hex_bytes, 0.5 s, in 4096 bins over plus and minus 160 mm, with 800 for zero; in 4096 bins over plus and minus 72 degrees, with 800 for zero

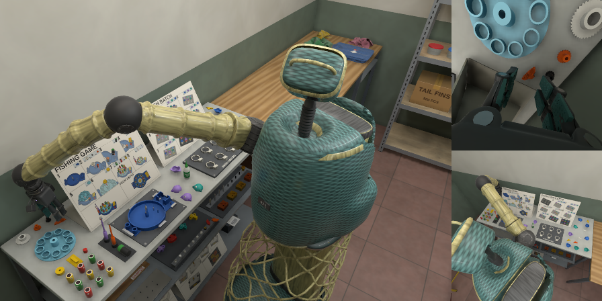R -656 1072 954, 13 98 13, -92 7 40, 46. Camera 1137, 2 61 79, 100 -3 0

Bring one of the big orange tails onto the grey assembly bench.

7307E3854832789A8497A
